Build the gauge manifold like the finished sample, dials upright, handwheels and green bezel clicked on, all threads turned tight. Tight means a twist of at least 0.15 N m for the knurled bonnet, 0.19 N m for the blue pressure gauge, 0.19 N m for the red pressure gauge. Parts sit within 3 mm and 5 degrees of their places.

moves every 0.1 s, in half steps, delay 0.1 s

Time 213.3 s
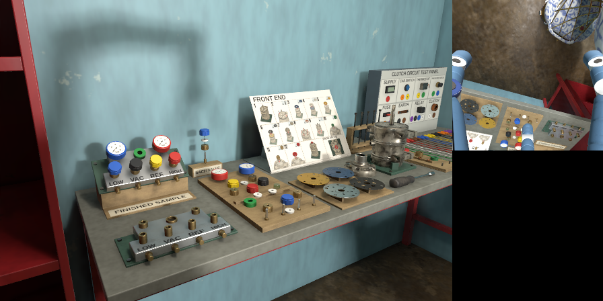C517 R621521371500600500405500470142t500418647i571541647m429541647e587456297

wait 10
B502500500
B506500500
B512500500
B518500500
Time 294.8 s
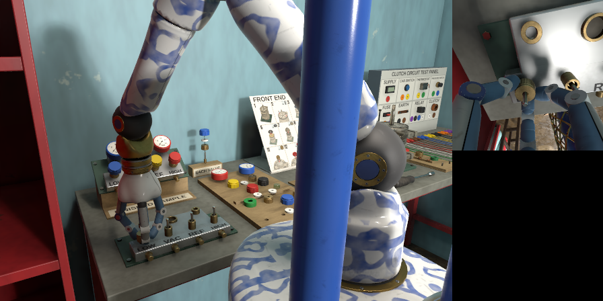C517 R456595408500600500598500480021t500480646i504516643m484510646e502472380

Rt500500499i505499502m499501501
Rt500499500i505499501m498501500
Rt500499499i505499500m497500499
Rt500498500i504500500m497501499
Rt500494500i511502501m494502500
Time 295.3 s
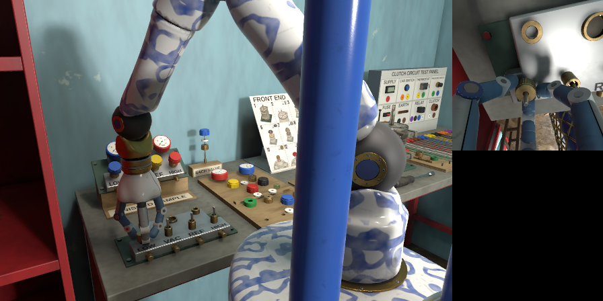C517 R456595408500600500598500479026t500478646i509516644m482512646e502472379

Ri514500502
Rt500497500i511498502
hold
R500492500
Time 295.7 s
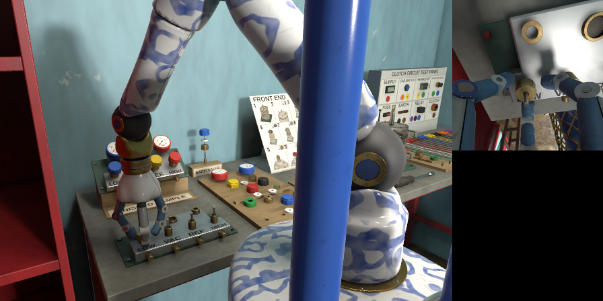C517 R456595408500600500598500479038t500472646i522515646m477514646e502472379

R500480500
R508466510500490500500i501499500
R522456527500476500500
R544456545498460499500
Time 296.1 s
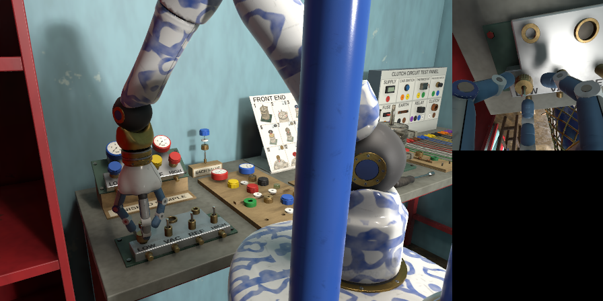C517 R457590409500600500599500485039t500472646i523514646m477514646e504470379

R565464559498446499500
R580474565499438498500
R586482567501436498500
R586490567500436500500
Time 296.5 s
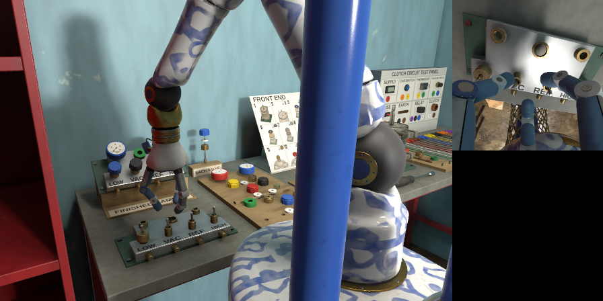C517 R472582422500600500597500526039t500473646i524513646m477514646e516465384

R588494565500436500500
R591498564501436498500
R591500562499436498500
R591504562498436499500
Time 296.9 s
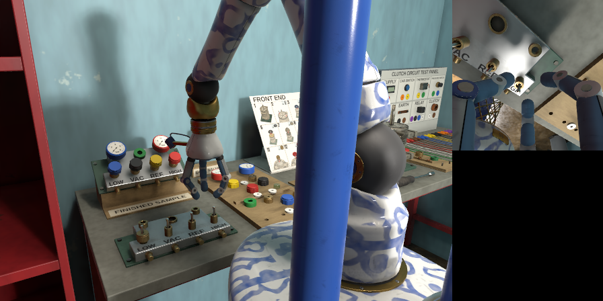C517 R491581436500600500574500567039t500473646i524513646m477514646e526462390

R593506562500436500500
R592508558501436498500
R594508558501436498500
R594510558500436500500
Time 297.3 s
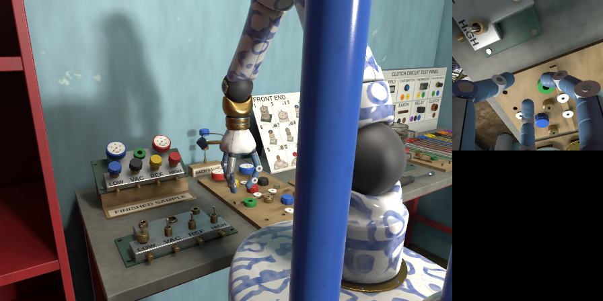C517 R511583450500600500534500594039t500473646i524513646m477514646e534463397

R595514555500436500500
R596516553500436500500
R594516550500436500500
R593516548501434498500
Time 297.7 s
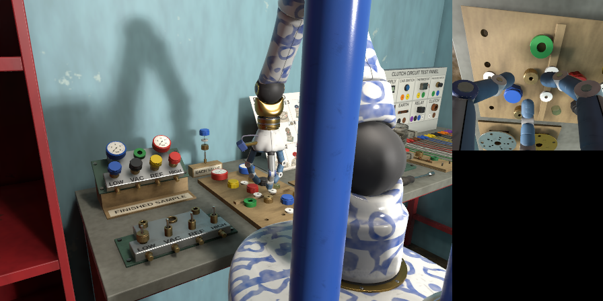C517 R532586462499600499487501599039t500473646i524513646m477514646e543465405

R590518543502436499500
R578516533502442501500
R564514525500452500500
R541508517501468498500
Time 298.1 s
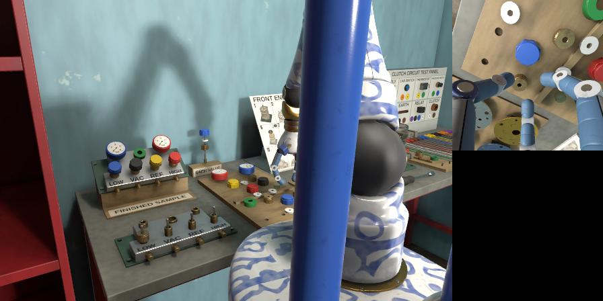C517 R551589471499600500445500583039t500473646i524513646m477514646e554470413

R517504507501486498500
hold
hold
hold
hold
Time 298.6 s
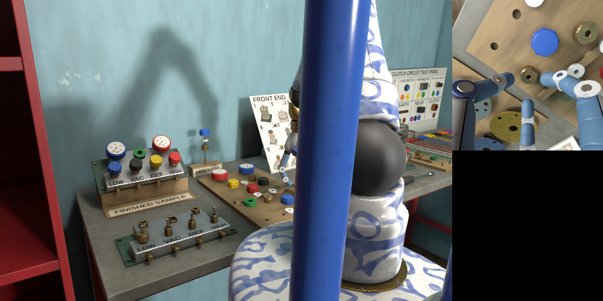C517 R554590472500600500437500577039t500473646i524513646m477514646e557471415

hold
R498498499
hold
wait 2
R500524500
